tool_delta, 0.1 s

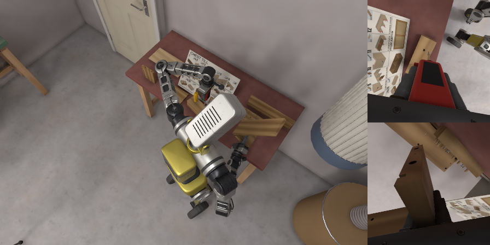R 378 1475 609, 44 -14 89, -47 81 36, 18. L 116 1262 793, 0 100 0, -62 0 -78, 42. Base. Camera 1580, -2 90 43, 100 2 0

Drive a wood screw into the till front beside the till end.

R488511502507500529483 L500501499500500500490 B500500500
